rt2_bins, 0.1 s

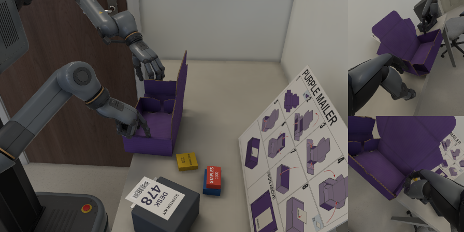R 445 -63 859, -7 0 -100, 100 7 -7, 0, tips 35 78 95, 30 110 121, 6 40 65, -13 37 59. L 460 241 873, 12 -12 -99, -73 66 -17, 60, tips 17 -9 124, 27 -85 125, 6 -85 125, -16 -85 121. Base. Camera 647 -687 1394, -8 80 -59, 100 8 -2

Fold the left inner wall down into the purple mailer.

0 128 128 128 128 128 128 255 128 128 128 128 128 128 128 128 128 128 128 128 132 132 126 129 128 116 96 128 128 128 128 128 128 128 128 128 128 128 128 128 128 128
